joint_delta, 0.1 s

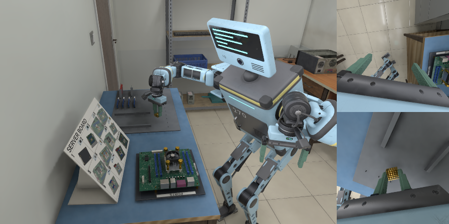R joints 119 75 -82 115 -88 95 24, 443 -387 64, -1 0 -100, 28 -96 0, 29. L joints 151 75 -88 118 113 -113 93, 380 379 225, -1 0 -100, 71 -71 -1, 110. Torso joints 336. Base. Camera 1016 716 751, -44 -76 -48, -86 51 -1

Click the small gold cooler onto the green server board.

R497498499491499497493471 L498492498495499502502500 B512491512
